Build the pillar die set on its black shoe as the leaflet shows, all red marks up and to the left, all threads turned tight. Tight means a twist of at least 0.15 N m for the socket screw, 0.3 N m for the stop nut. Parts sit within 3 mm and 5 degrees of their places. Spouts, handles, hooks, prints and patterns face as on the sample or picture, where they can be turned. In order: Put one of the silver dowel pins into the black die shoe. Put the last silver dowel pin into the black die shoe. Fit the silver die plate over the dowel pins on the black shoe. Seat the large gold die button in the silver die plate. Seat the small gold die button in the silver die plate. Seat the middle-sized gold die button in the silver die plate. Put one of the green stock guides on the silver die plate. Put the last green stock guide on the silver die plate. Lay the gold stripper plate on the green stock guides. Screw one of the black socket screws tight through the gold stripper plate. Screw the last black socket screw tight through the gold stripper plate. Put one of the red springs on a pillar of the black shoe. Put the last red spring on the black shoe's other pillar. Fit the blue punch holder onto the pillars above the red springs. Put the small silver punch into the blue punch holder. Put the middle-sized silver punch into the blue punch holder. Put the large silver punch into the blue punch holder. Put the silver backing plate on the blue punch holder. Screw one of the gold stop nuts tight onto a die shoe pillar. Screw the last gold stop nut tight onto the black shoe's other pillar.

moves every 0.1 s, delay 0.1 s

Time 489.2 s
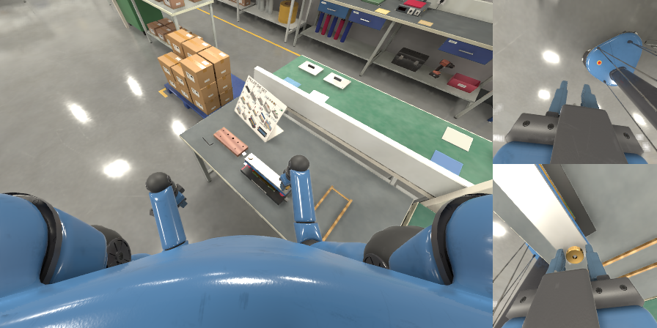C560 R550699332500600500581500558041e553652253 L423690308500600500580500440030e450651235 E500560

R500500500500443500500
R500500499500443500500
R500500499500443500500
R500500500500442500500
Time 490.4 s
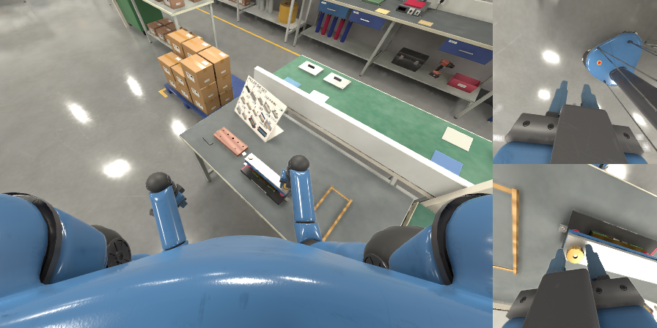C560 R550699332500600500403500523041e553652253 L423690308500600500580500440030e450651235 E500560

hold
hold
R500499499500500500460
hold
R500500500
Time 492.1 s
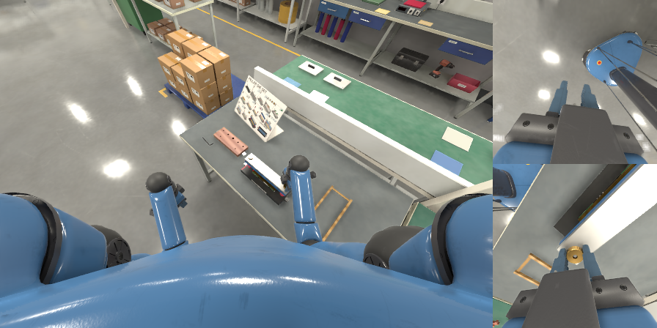C560 R550699332500600500503500600031e553652253 L423690308500600500580500440030e450651235 E500560

R501500500500557500500
R501500500500558500500
R500500500500558500500
R500500500500557500500
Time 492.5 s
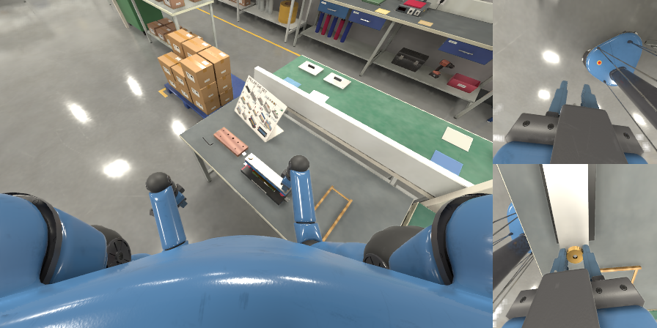C560 R550699332500600500572500569031e553652253 L423690308500600500580500440030e450651235 E500560

R500500500500557500500
R501500500500558500500
R501500500500558500500
R501500500500557500500
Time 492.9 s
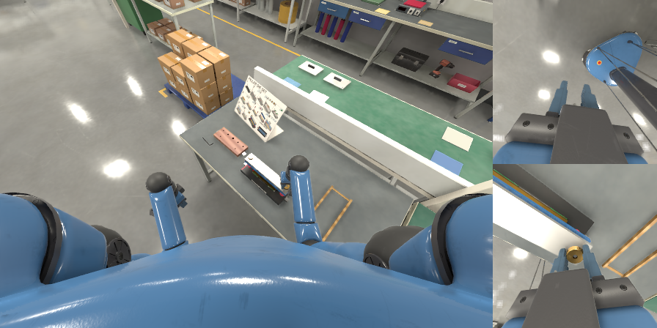C560 R550699332500600500598500478031e553652253 L423690308500600500580500440030e450651235 E500560

R500500500500557500500
R500500500500557500500
R500500500500558500500
R500500500500558500500
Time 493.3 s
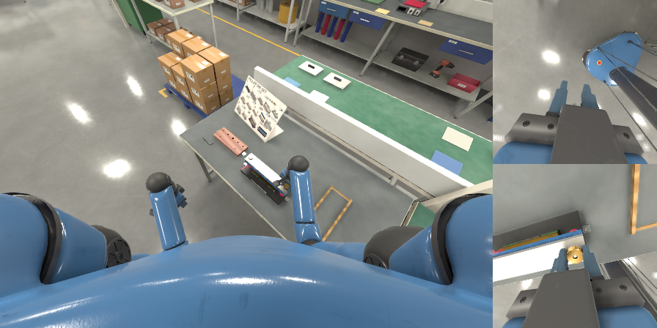C560 R550699332500600500546500411031e553652253 L423690308500600500580500440030e449651235 E500560

R500500500500557500500
R500500500500557500500
R501500500500557500500
R500500500500558500500
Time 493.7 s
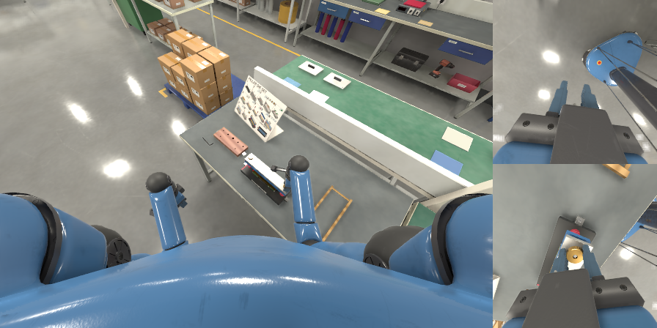C560 R550699332500600500471500404031e553652253 L423690308500600500580500440030e450651235 E500560

R500500500500558500500
R500500500500552500500
R500500500500543500500
R500500500500529500500
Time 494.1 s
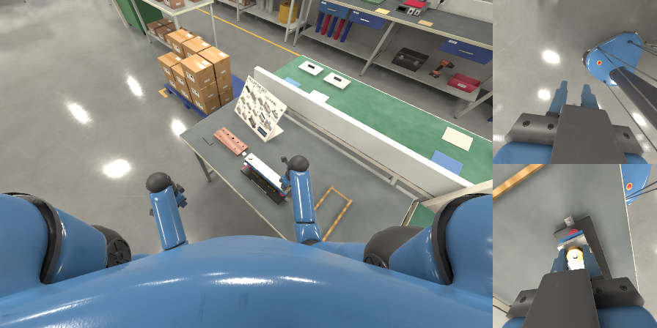C560 R550699332500600500411500455031e553652253 L423690308500600500580500440030e450651235 E500560

R500500500500513500500
hold
hold
R500500500500500500510
hold
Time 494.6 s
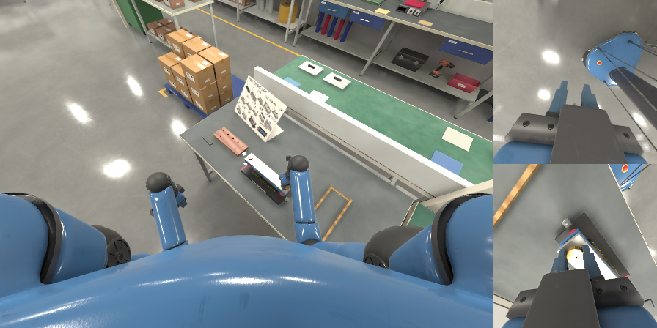C560 R550699332500600500404500473031e553652253 L423690308500600500580500440030e450651235 E500560

hold
hold
R500500500500497500500
R500500500500485500500
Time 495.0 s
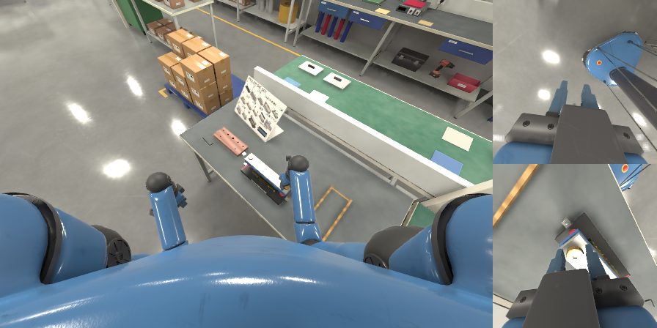C560 R550699332500600500404500473041e553652253 L423690308500600500580500440030e450651235 E500560

R500499500500471500500
R500499500500457500500
R500500500500447500500
R500500500500443500500
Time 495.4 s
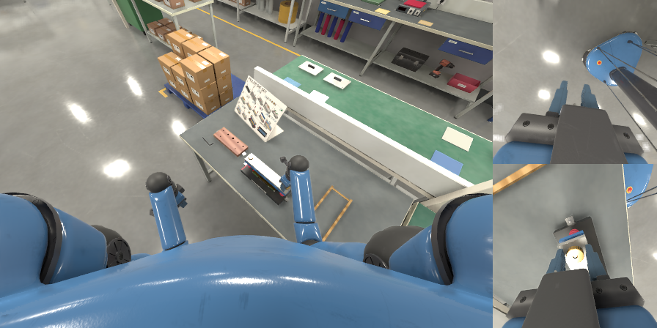C560 R550699332500600500423500436041e553652253 L423690308500600500580500440030e450651235 E500560

R500500499500443500500
R500500499500443500500
R500500500499443500500
R501499500499443500500
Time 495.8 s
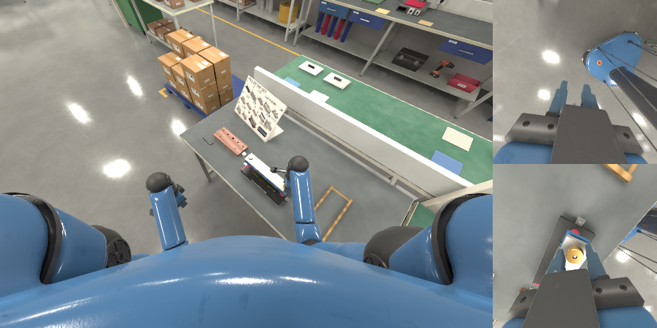C560 R550699332500600500500500400041e553652253 L423690308500600500580500440030e450651235 E500560

R500499500500442501500
R500500500500443501500
R500500500500443500500
R500500500500442500500
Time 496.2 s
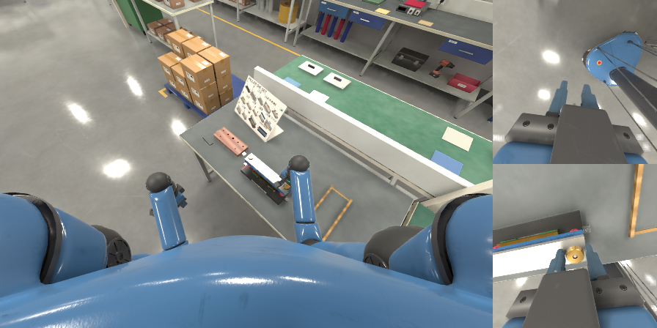C560 R550699332500600500583500444041e553652253 L423690308500600500580500440030e450651235 E500560

R500500500500442500500
R500500500500443500500
R500499500500443500500
R500499500500442500500
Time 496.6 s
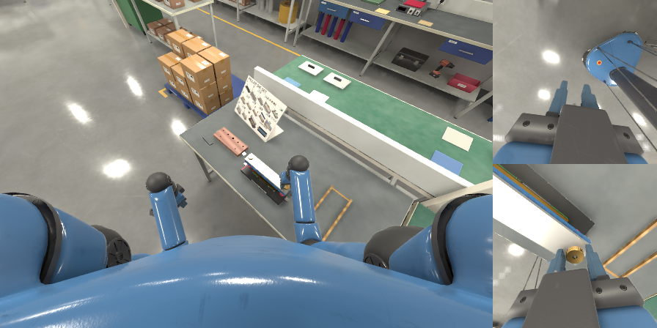C560 R550699332500600500596500528041e553652253 L423690308500600500580500440030e450651235 E500560

R500500500500443500500
R500500499500443500500
R500500499500443500500
R500500500500442500500
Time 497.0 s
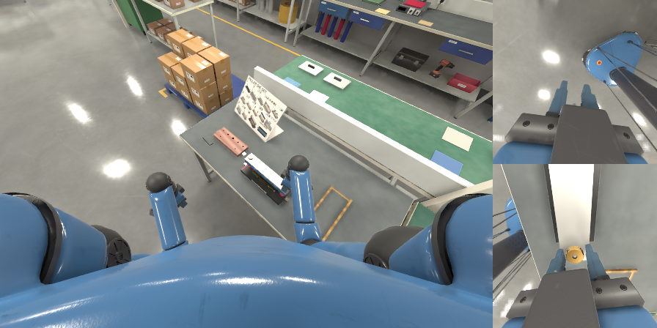C560 R550699332500600500549500587041e553652253 L423690308500600500580500440030e450651235 E500560

R500500500500442500500
R500500500500443500500
R500500500500443500500
R500499500500443500500
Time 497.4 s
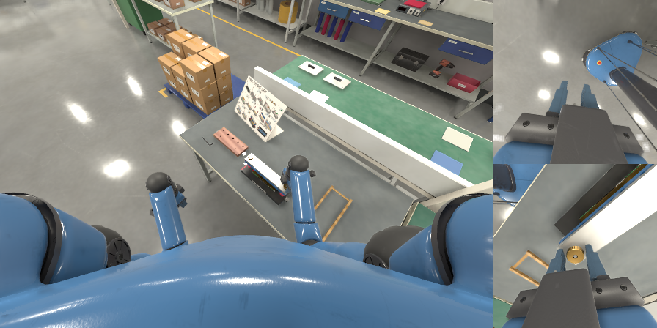C560 R550699332500600500464500593041e553652253 L423690308500600500580500440030e450651235 E500560

R500499500500444501500
R500500500500452501500
R500500500500464500500
R500500500500480500500
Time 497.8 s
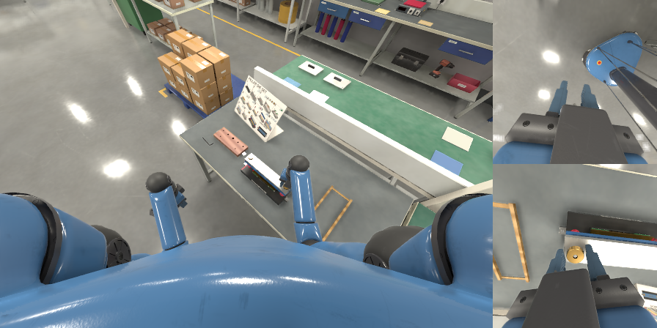C560 R550699332500600500408500538041e553652253 L423690308500600500580500440030e450651235 E500560

R500500500500493500500
hold
hold
R500499500500501500460
hold
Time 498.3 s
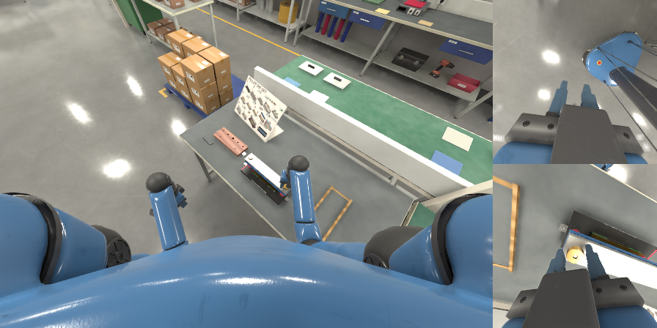C560 R550699332500600500402500520041e553652253 L423690308500600500580500440030e450651235 E500560

hold
hold
hold
hold
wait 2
